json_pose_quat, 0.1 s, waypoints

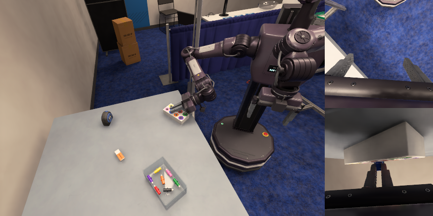R 456 -491 51, 42 -80 -43, 88 47 0, 9. L 505 -85 187, 0 0 -100, 0 100 0, 110. Camera 1008 -267 653, -63 -33 -70, -39 92 -7
{"right": {"position": [0.456, -0.491, 0.051], "rotation": [0.458, 0.436, 0.723, -0.278], "gripper": 0.009}, "left": {"position": [0.505, -0.085, 0.187], "rotation": [0.000, -0.001, -1.000, -0.001], "gripper": 0.110}}

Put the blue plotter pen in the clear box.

{"right": {"position": [0.456, -0.491, 0.058], "rotation": [0.460, 0.435, 0.723, -0.278], "gripper": 0.000}, "left": {"position": [0.506, -0.084, 0.187], "rotation": [0.000, 0.000, -1.000, 0.000]}}
